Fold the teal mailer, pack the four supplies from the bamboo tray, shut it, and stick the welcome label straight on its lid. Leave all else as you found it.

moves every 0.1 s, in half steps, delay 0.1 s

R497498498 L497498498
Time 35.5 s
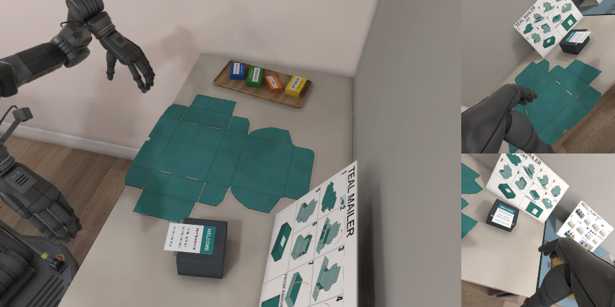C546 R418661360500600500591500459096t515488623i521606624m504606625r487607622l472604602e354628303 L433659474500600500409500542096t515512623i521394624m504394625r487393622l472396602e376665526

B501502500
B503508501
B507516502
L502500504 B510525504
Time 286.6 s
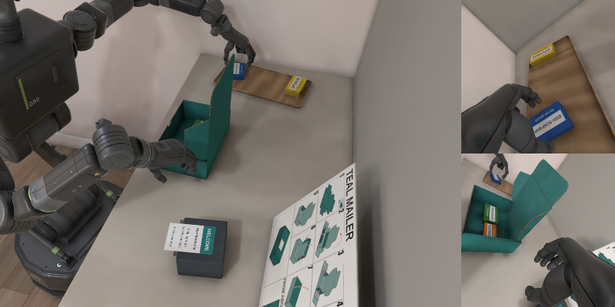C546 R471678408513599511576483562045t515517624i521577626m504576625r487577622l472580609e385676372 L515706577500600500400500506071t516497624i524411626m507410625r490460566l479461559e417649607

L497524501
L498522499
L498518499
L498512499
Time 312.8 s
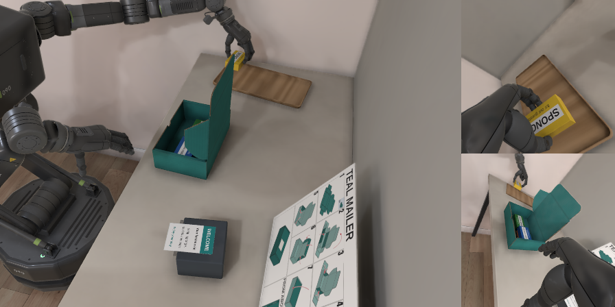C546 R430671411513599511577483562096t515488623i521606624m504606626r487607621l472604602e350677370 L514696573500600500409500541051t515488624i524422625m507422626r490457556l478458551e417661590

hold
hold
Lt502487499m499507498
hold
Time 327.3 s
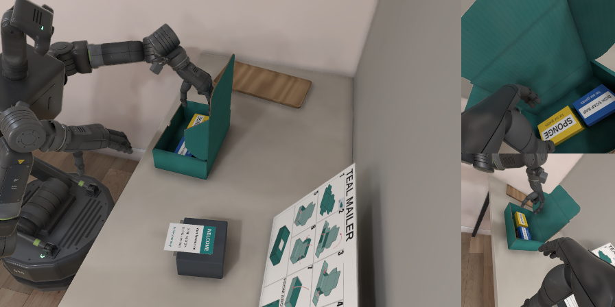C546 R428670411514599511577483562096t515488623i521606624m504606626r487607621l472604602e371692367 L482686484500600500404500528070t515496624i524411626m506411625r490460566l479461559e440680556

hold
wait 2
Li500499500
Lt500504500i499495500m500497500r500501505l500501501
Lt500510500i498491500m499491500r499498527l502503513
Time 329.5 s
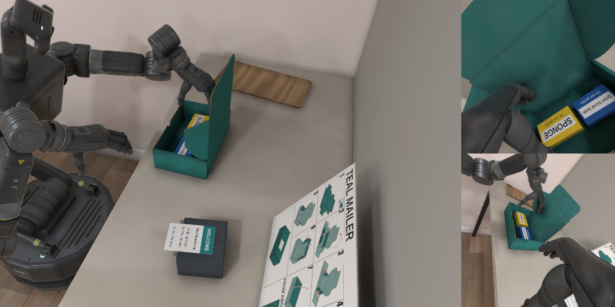C546 R429671411513599511577483562096t515488623i521606624m504606626r487607621l472604602e371692367 L482686484500600500404500528096t515512623i521394624m504394626r487393621l472396602e441693545

hold
hold
R503496507502504497500 L496498507499504497500
R508490514501506494500 L493498512498508496500e499504525
R518484525504512489500 L488498523494516494500e496504549
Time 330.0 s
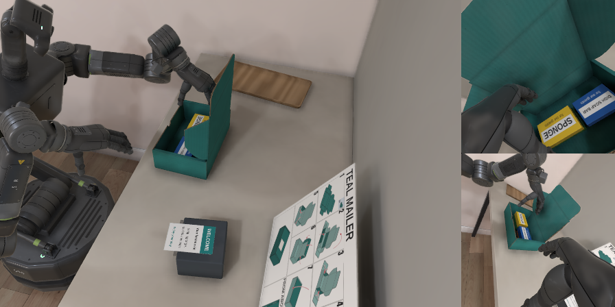C546 R429671411515598511578482560096t515488623i521606624m504606626r487607621l472604602e371692367 L482687484501600500405501530096t515512623i521394624m504394626r487393621l472396602e441693546

R526476534508518484500 L485496533492522493500e494504569
R534472544509524477500 L482496543490530489500e489510584
R540468550511526474500 L477498547488536488500
R543466553512528472500 L475496550487538487500
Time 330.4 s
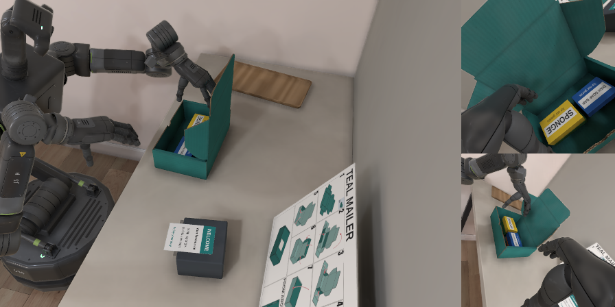C546 R435667418527595513582470549096t515488623i521606624m504606626r487607621l472604602e374692369 L479686490506600494411508544096t515512623i521394624m504394626r487393621l472396602e439695561

R543466553512530472500 L475496550487538487500
R543468553510530471500 L475496550489538487500
R544466552510530471500 L477496549489538487500
R545468553512530472500 L477498549489538487500
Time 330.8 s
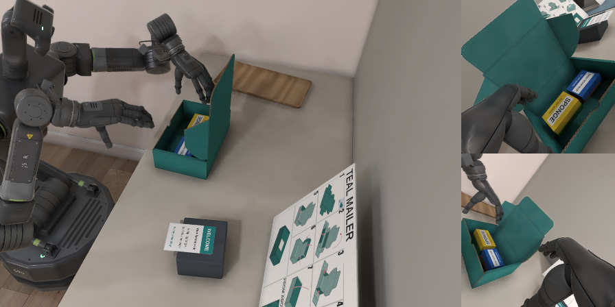C546 R445660428547587512582452530096t515488623i521606624m504606626r487607621l472604602e380691374 L475686499512598484426520565096t515512623i521394624m504394626r487393621l472396602e434702574

R547470554512530472500 L477498549488538488500
R550474560511528474500 L477498547488538488500
R556474566510526476500 L478500540488538488500
R562478575508526479500 L479508523490536489500
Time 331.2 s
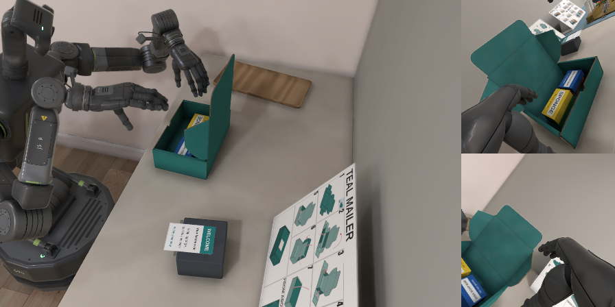C546 R456654439563577508576436510096t515488623i521606624m504606626r487607621l472604602e390690383 L471686508515595473447531579096t515512623i521394624m504394626r487393621l472396602e428708584

R568484581507526481500 L481518500491536492500
R572488585507524481500 L485532470494536494500
R577490586506522483500 L490540447497534498500
R578492580505522484500 L493540438498526499500
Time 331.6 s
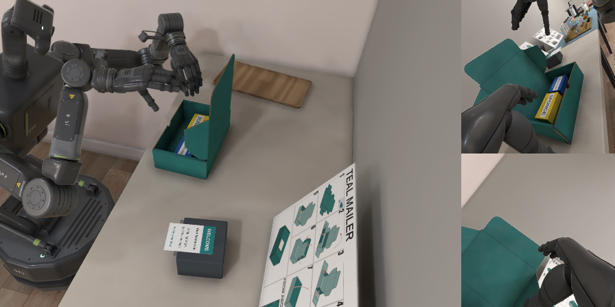C546 R470651454573568500568427495096t515488623i521606624m504606626r487607621l472604602e401687400 L468690507512593465469537588096t515512623i521394624m504394626r487393621l472396602e426714583

R578494572505520484500e535484589 L493534442500520500500
R570498554504516486500e525488571 L495522462501512498500
R565500536503512490500e516492554 L494510478500508500500
R550504514 L496504491500502500500
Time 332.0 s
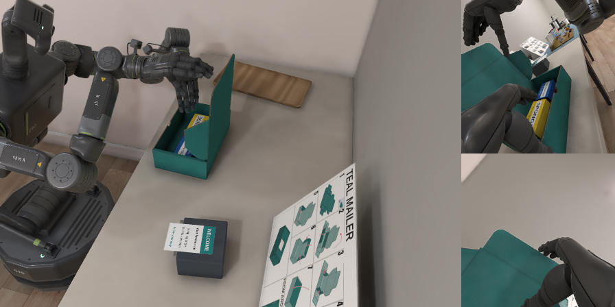C546 R485650467578562492560422485096t515488623i521606624m504606626r487607621l472604602e407684414 L467697497508593463481538591096t515512623i521394624m504394626r487393621l472396602e428717578

R536504503502502497500
R515502495
L497496498
hold
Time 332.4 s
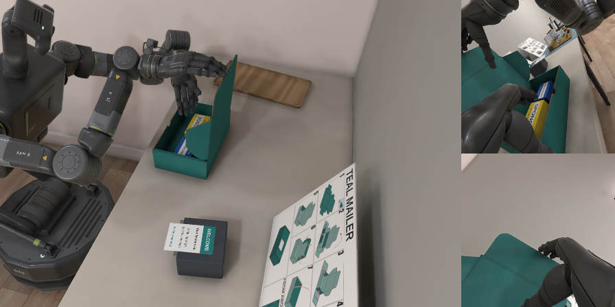C546 R492651468579560492558421483096t515488623i521606624m504606625r487607621l472604602e408685416 L467697497508593463481538591096t515512623i521394624m504394626r487393621l472396602e428718577

R498498499
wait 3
R497496498 L498496496
hold
hold
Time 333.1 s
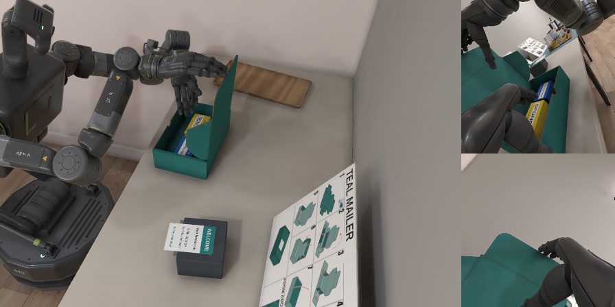C546 R492651468579560492558421483096t515488623i521606624m504606625r487607621l472604602e408684416 L467697496508593463481538591096t515512623i521394624m504394626r487393621l472396602e428717577

R497496498
hold
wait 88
R498492499 L497504498
R501488498 L495514497
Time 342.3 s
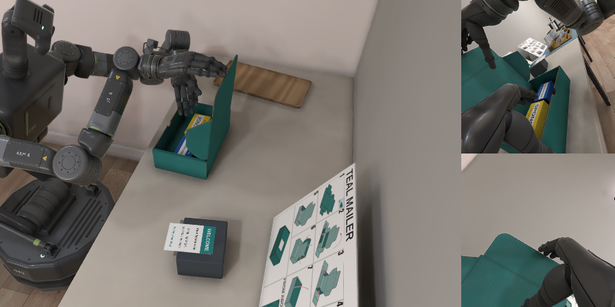C546 R492651468579560492559421483096t515488623i521606624m504606625r487607621l472604602e408684416 L467697496508593463481538591096t515512623i521394624m504394626r487393621l472396602e428718577

R509486496 L494528499
R519488492501500503500 L494536499
R528496489 L496538500
R533502487 L493530500
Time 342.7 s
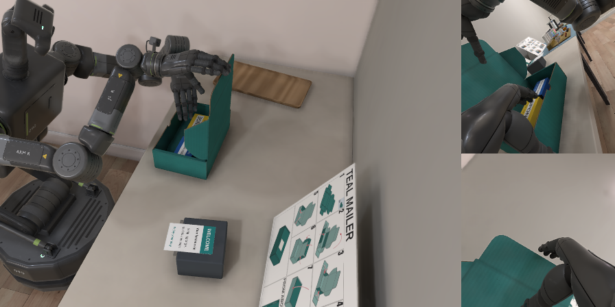C546 R495649467578561492560422483096t515488623i521606624m504606625r487607621l472604602e408682418 L466704496508593463481538591096t515512623i521394624m504394626r487393621l472396602e425722579

R532512489 L492518502
R531516491 L490508501
R526520492 L493502500
R521518492 L494500499
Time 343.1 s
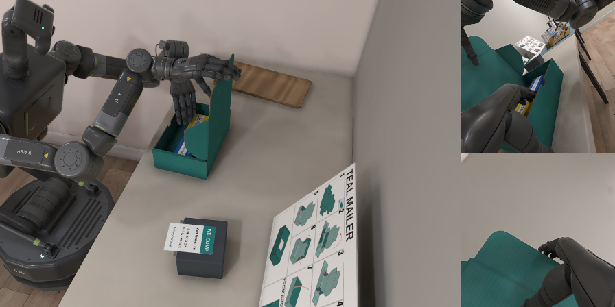C546 R502653465578561492560422483096t515488623i521606624m504606625r487607621l472604602e408684419 L465707497508593463481538591096t515512623i521394624m504394626r487393621l472396602e423723580

R517514491 L496498500
R511510493
R505508496498500492500e498510492
R497510498496500484500
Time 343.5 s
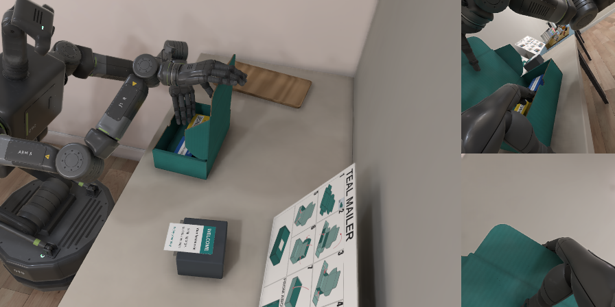C546 R505655465579560492558421483096t515488623i521606624m504606625r487607621l472605602e408685419 L464707497508593463481538591096t515512623i521394624m504394626r487393621l472396602e423723580

R488510500493500473500
R482512503491500464500
R477516503490500459500
R476520504491500460500l499497502
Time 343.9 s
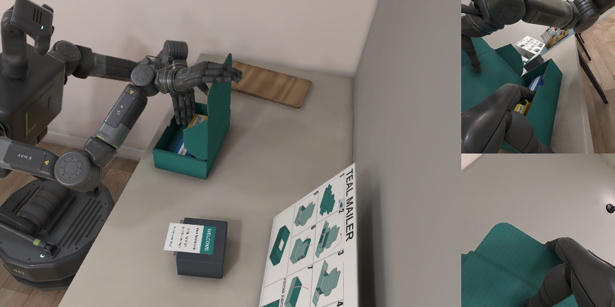C546 R502654465590541488540409490096t515488623i521606624m504606625r487607621l472607600e407692415 L464707497508593463481538591096t515512623i521394624m504394626r487393621l472396602e423724580

R476526504494500466500l499496503
R478532506497498477500l499495503e489542487
R480538507502496489500l499494504e489534487
R481542505504496500500l499495503e491530488
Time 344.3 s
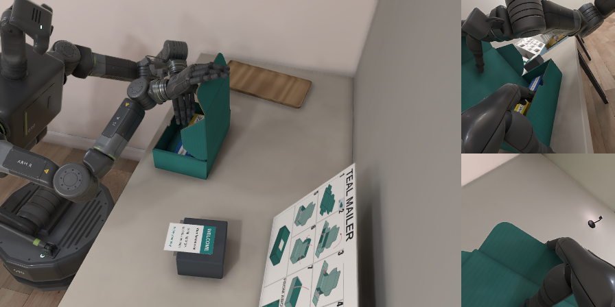C546 R497656467596526488526404494096t515488623i521608623m504606625r487607621l472607601e405699412 L464707497508593463481538591096t515512623i521394624m504394626r487393621l472396602e423723580

R484538504507496504500i500497501l499494503e494526494
R486522503l500494503
R489508503504498500500
R493500500503498502500i500501500l500498501
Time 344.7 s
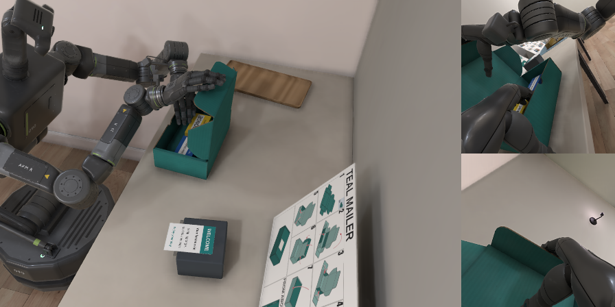C546 R494661468595529490528404493096t515488623i521605624m504606625r487607621l472600605e404702411 L465707497508593463481538591096t515512623i521394624m504394626r487393621l472396602e423723580

R498490499504498505500l500502499
R498476499507498509500l500503498
R486460501507496511500l500504498
R468454502506494513500
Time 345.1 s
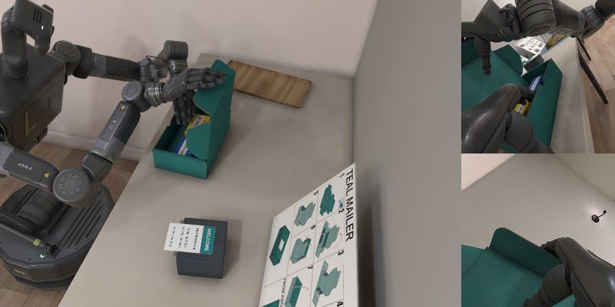C546 R494658468594534492533406490096t515488623i521606624m504606625r487607621l472601604e405699411 L465707497508593463481538591096t515512623i521394624m504394626r487393621l472396602e423723580

R457460505505492510500
R458470503504494505500l500503498e499484490
R471486501l500502499e498492492
R487492499
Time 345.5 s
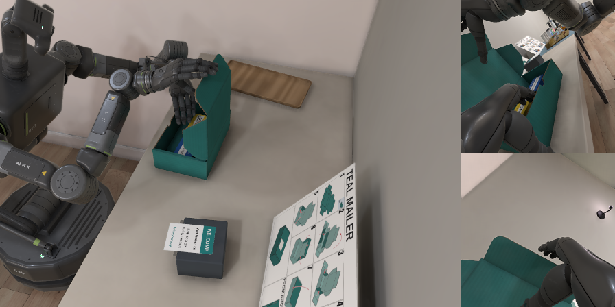C546 R487652469592539497538408489096t515488623i521606624m504606625r487607621l472603603e405695409 L464707497508593463481538591096t515512623i521394624m504394626r487393621l472396602e423723580

hold
hold
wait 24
R499504497501500498500
R502510497
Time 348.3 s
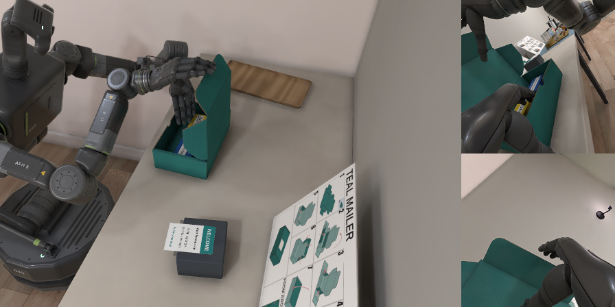C546 R487652469592539497538408489096t515488623i521606624m504606625r487607621l472604602e405695409 L465707497508593463481538591096t515512623i521394624m504394626r487393621l472396602e423723580

R502520497
R499526497
R491530499
R483528501
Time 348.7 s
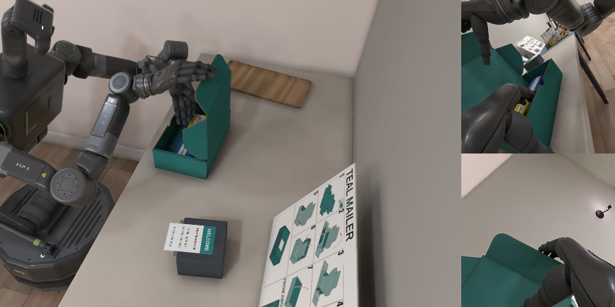C546 R487657469592538497537408489096t515488623i521607624m504606625r487607621l472605602e404699409 L465707497508593463481538591096t515512623i521394624m504394626r487393621l472396602e423723580

R479530504
R479532504i500497501e494520494
R479534504e492520493
R480538502i499496502e492522493
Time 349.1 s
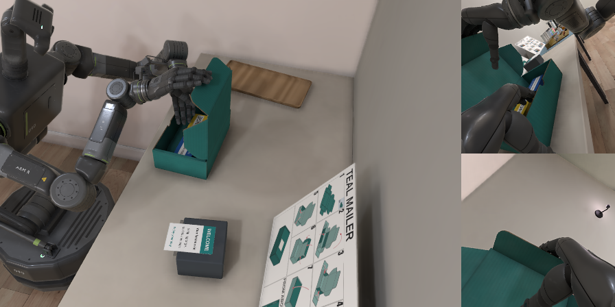C546 R483662470593537497537408489096t515488623i521608623m504606625r487607621l472605602e403703407 L464707497508593463481538591096t515512623i521394624m504394626r487393621l472396602e423723580

R483538501499498502500i499496502
R485536498497496505500i499495502l500498501
R484532495493490512500
R483530490490486517500i500495502l499499501
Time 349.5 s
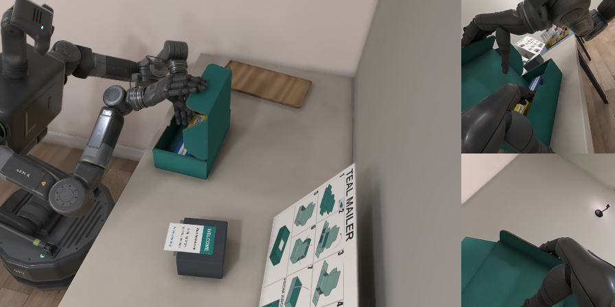C546 R480669471592538498538408491096t515488623i521607624m504607625r487607621l472604602e401707405 L465707497507593463481538591096t515512623i521394624m504394626r487393621l472396602e423724580

R484532488490486524500m500499500
R490534489491488530500l500501500
R499534490493494531500i499496501
R505532491497498528500i499496501m500496501e501484491
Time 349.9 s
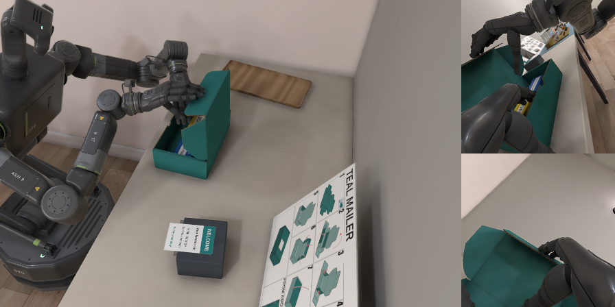C546 R477675469585552503552415501096t515488623i521605624m504609625r487608621l472604602e399705400 L464707497508593463481538591096t515512623i521394624m504394626r487393621l472396602e423724580

R504524493499500521500r500498501e500488496
R502516497i500500501m500492502r500497501
Ri500503499m499491502
Rm499491502r500497501
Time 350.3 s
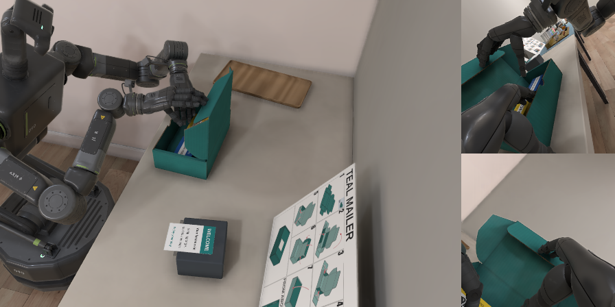C546 R478679469580560503560420502096t515488623i521603625m504610624r487608621l472603603e399703399 L464707497508593463481538591096t515512623i521394624m504394626r487393621l472396602e423723580

Ri500502499m499491501
Rr500499500
Rm500492501r500501500
hold
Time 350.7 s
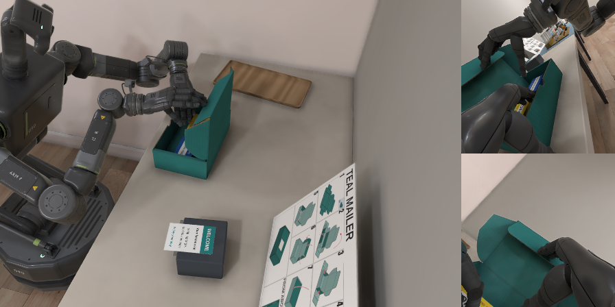C546 R478679469580560503560420502096t515488623i520601626m504607625r487605622l472603603e399703399 L464707497508593463481538591096t515512623i521394624m504394626r487393621l472396602e423723580

Rm500493502
hold
hold
hold
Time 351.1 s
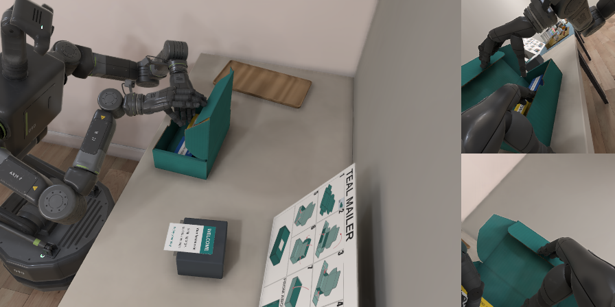C546 R478679469580560503560420502096t515488623i520601626m504605626r487607622l472603603e399703399 L464707497508593463481538591096t515512623i521394624m504394626r487393621l472396602e423723580

Rm499496501
hold
hold
Rm500497500
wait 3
Rm500497501
Rm500498501
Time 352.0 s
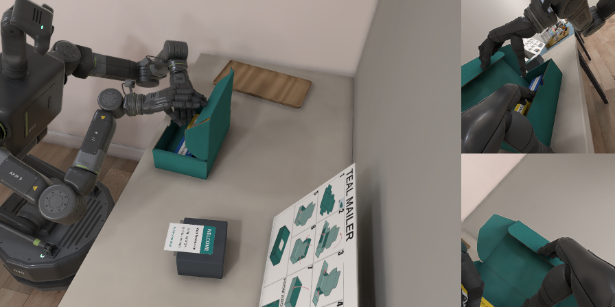C546 R478679469579561503561420502096t515488623i520601626m504605625r487607622l472603603e399703399 L464707497508593463481538591096t515512623i521394624m504394626r487393621l472396602e423723580

hold
hold
hold
Rm499497500
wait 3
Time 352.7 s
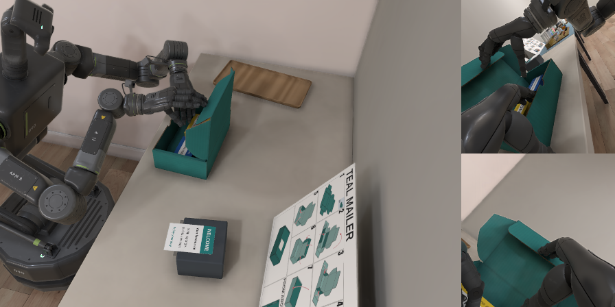C546 R478679469579561503561421502096t515488623i520601626m504606625r487607622l472603603e399703399 L464707497508593463481538591096t515512623i521394624m504394626r487393621l472396602e423723580

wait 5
Rm500497501
R497496498
R488490500
R476480504m500497500 L498494499
R462470510 L498486499
R453464512 L499474497
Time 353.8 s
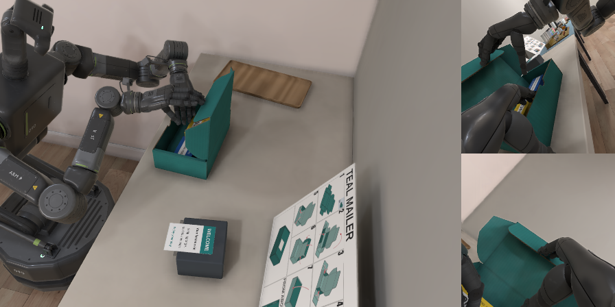C546 R474676469579561503561421502096t515488623i520601626m504606625r487607622l472603603e400702400 L465706497508593463481538591096t515512623i521394624m504394626r487393621l472396602e423723580

R446462512e508474502 L501462498
R448466506500498500500 L499454502498494499500
R454472496499496502500 L498452508498488496500
R463484480499496502500m500501500 L494458517496478495500
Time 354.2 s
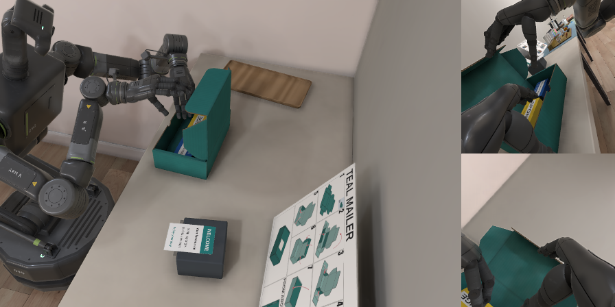C546 R465670471579561504561421503096t515488623i520601626m504604625r487607622l472603603e400698399 L465699497510592463478539590096t515512623i521394624m504394626r487393621l472396602e426719580

R469492465501494503500m500502500 L491468527494470494500
R475500452501494503500 L488476532490464494500
R479502445501492503500 L486478536488462493500
R479504445499492502500m500501500e458508442 L486478536488462493500
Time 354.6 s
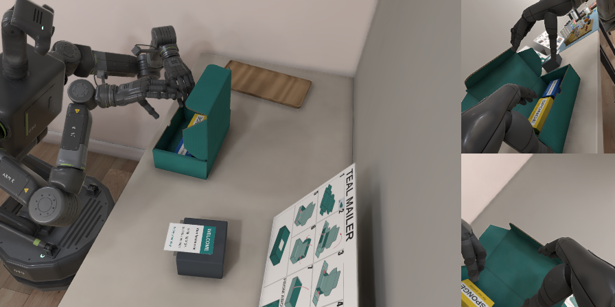C546 R460670463578563507562422505096t515488623i520601626m504606625r487607622l472603603e395699391 L464693503522589461461545580096t515512623i521394624m504394626r487393621l472396602e421719587

R481504447498492503500 L486478536491460492500
R481504447498492503500 L487480534491460492500
R481504447501492503500 L487480534491460492500
R481504447501492503500 L489480533490462494500
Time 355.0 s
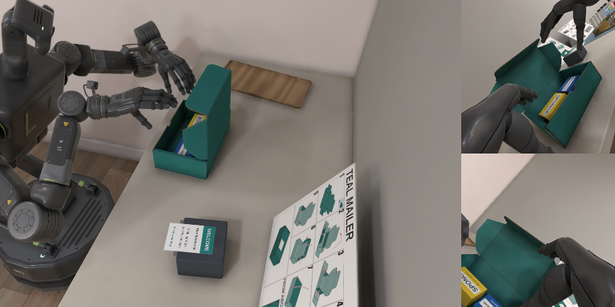C546 R457671453576564510563423509096t515488623i520601626m504606625r487607622l472603603e386701380 L462690510537585462444553564096t515512623i521394624m504394626r487393621l472396602e416719594

R485502444501492503500 L494478534490464494500
R495500446498492503500 L510474529491472492500
R510498448498490503500 L536468526492484490500
R528492449499490506500e464486471 L566462518492496490500
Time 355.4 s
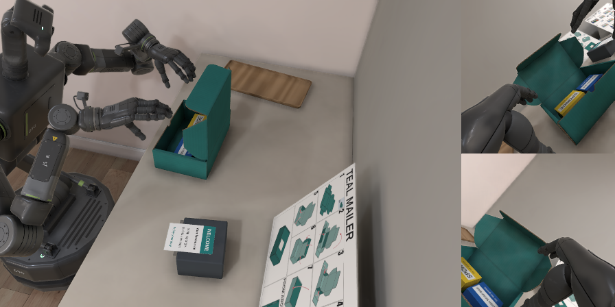C546 R456672443574566514564425514096t515488623i520601626m504606625r487607622l472603603e377701372 L465685516548580465436560548096t515512623i521394624m504394626r487393621l472396602e414718596

R544490450499488506500 L590458514492508490500
R551486449499488506500 L603454511490516489500
R553488450499488506500 L606456510491518488500
R555486451499488506500 L607454508491516488500
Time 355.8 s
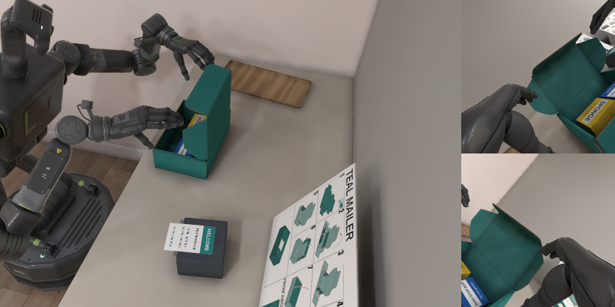C546 R465670434569569519567428520096t515488623i520601626m504606625r487607622l472603603e373698369 L484676518549575456444566549096t515512623i521394624m504394626r487393621l472396602e419717592

R556484454499488506500 L604454506491516488500
R562484467498488508500 L599456499492514490500
R572486485496486507500 L590464486493512491500
R582488507496486507500 L579474470
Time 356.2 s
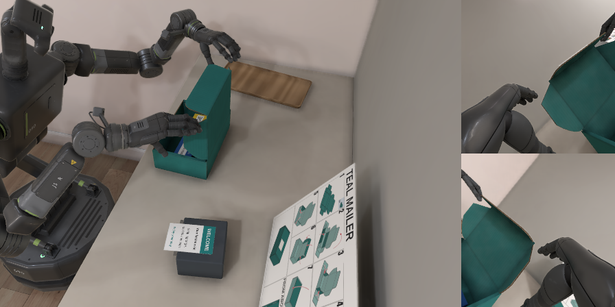C546 R477668427564573524568432527096t515488623i520601626m504606625r487607622l472603603e377693371 L504668518549570447453572551096t515512623i521394624m504394626r487393621l472396602e428712582

R591490524495486509500 L567484458
R581490532495490509500 L549488457499500497500
R561490527497492505500 L533492468
R535494516499496502500 L517494480
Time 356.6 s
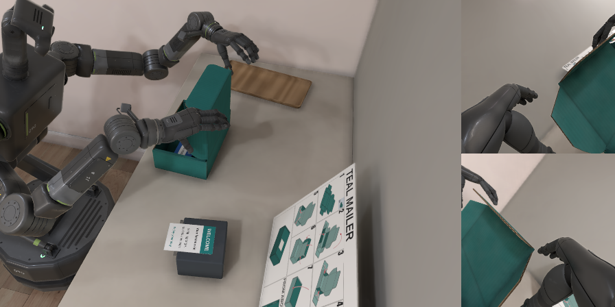C546 R493667432557578527570437534096t515488623i520601626m504606625r487607622l472603603e390687383 L515667510549569446455573551096t515512623i521394624m504394626r487393621l472396602e434707572

R513496505500498500500 L505494491
hold
hold
hold
R497498501
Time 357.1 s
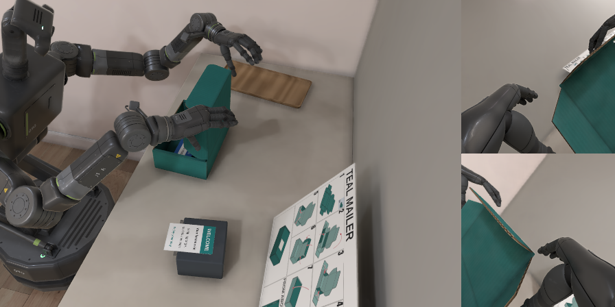C546 R495666433557578527569437535096t515488623i520601626m504606625r487607622l472603603e391687384 L516666509550568446455573551096t515512623i521394624m504394626r487393621l472396602e434707571

hold
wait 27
R496498507 L496498491
R493500515 L494498483
R489502526 L493498473502500501500
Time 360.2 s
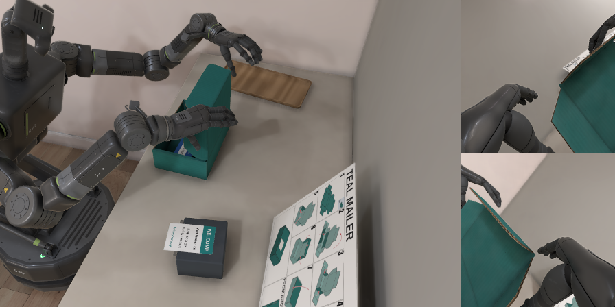C546 R495667434557578527569437535096t515488623i520601626m504606625r487607622l472603603e391687385 L516666508550568446455573551096t515512623i521394624m504394626r487393621l472396602e434707571

R488502528499500502500e502498504 L490496471
R488500528e502494504 L486496473502502501500
R489498522 L481498481
R490498520 L478498487501504498500
